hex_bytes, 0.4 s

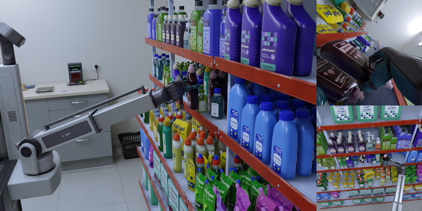R 160 344 1585, 82 2 58, -58 2 82, 76, tips 15 4 122, 22 94 122, 5 95 123, -12 95 120, -28 102 97. Base. Camera 832, -1 27 96, 100 4 0

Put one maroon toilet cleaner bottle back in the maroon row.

8105F492E83380180159681E80980180080080080080080080080C7F57FE7FF807800800800
